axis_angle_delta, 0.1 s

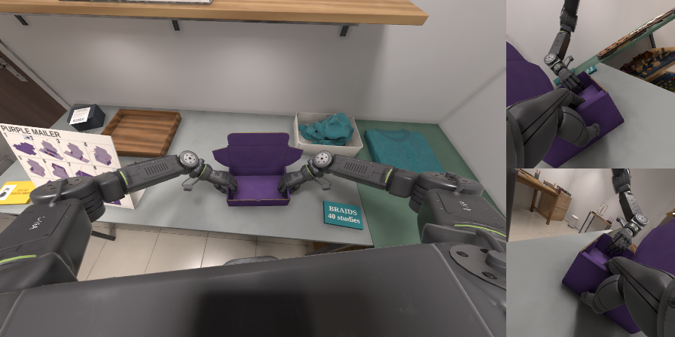R 394 -170 16, -18 19 -96, 2 98 19, 4, tips 14 33 103, 20 49 105, 4 49 104, -10 48 102, -24 50 91. L 414 63 34, -23 -23 -95, 10 96 -26, 8, tips 14 -33 101, 18 -54 105, 4 -54 105, -10 -54 102, -23 -54 91. Base. Head -6 57. Camera 120 -6 662, 54 -5 -84, -10 -100 0

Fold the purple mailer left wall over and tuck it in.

right position: -0.3 0.0 -0.7; rotation: 0.35 0.88 -0.32 1.7; gripper: 0.0; thumb: 0.2 2.6 -1.3; index: -0.3 -1.4 -0.6; middle: 0.0 -0.5 -0.2; ring: 0.0 -0.4 -0.1; little: 0.1 0.0 0.0
left position: 0.1 0.0 -0.5; rotation: -0.61 0.01 0.79 0.2; gripper: 0.0; thumb: -0.1 -1.6 -0.7; index: 0.0 1.8 -0.7; middle: 0.0 0.7 -0.3; ring: 0.0 0.2 0.0; little: 0.0 0.1 0.0
